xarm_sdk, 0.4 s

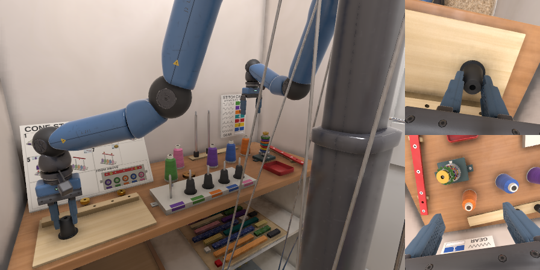R 502 -307 257, 0 0 -100, 0 100 0, 94. L 307 548 51, 0 0 -100, -1 100 0, 30. Base. Camera -324 498 424, 82 -51 -25, -52 -85 0
right.set_servo_cartesian([502.3, -307.0, 256.8, -180.0, 0.0, 180.0])
right.set_gripper_position(850)
left.set_servo_cartesian([307.2, 548.4, 51.4, 179.9, 0.1, -179.6])
left.set_gripper_position(269)
base.move(0.0, 0.0, 0.0)

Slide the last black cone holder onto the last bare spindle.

right.set_servo_cartesian([502.4, -307.1, 256.7, -180.0, 0.0, 180.0])
left.set_servo_cartesian([307.5, 545.5, 65.7, 179.8, 0.0, -179.6])
left.set_gripper_position(0)
